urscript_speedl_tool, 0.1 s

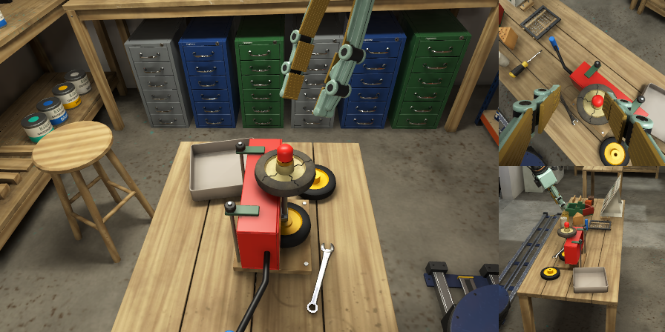R 75 296 476, -33 88 -34, -51 14 85, 74. Base. Camera 1453, -4 69 73, 100 7 0

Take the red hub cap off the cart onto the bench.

speedl(in_tool([-0.077, 0.054, -0.021, -0.10, 0.59, -0.12]), a=5)
rq_move(176)
set_base([0.000, 0.000, 0.00])
